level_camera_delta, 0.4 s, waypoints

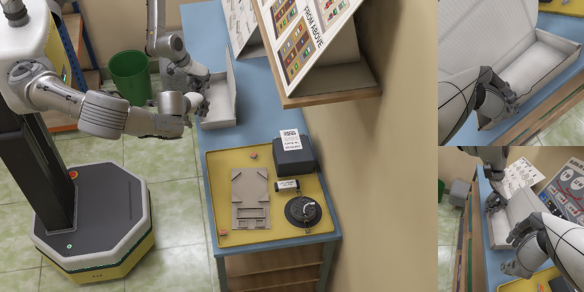R -161 1236 1150, 4 100 8, 47 -9 88, 40, tips 14 23 134, 25 78 135, 6 79 135, -11 79 131. L -165 1343 1382, -16 99 0, -99 -16 -1, 0, tips 17 -43 134, 26 -56 136, 6 -55 133, -12 -52 131. Base. Camera 2170, -5 77 64, 100 6 0

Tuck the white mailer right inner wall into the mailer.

R500500500500500500499t500500500i500500500m500500500r500500500 L504499499500501500500t500500500i499499500m500499500r500500500 B500500500
